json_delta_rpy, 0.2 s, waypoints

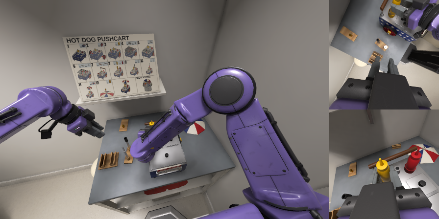R 515 -27 219, 84 -23 -50, -26 -97 0, 32. L 461 197 325, 11 -32 -94, -95 -32 0, 26. Base. Head -12 43. Camera 131 -17 715, 72 -15 -68, -21 -98 0

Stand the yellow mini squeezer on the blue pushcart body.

{"right": {"position": {"x": 0.1, "y": 0.2, "z": -7.1}, "grip": 0.23}, "left": {"position": {"x": -0.3, "y": 0.2, "z": -0.3}, "rotation": {"roll": -0.6, "pitch": -0.3, "yaw": 0.0}}, "head": {"pan": -0.4, "tilt": 0.0}}
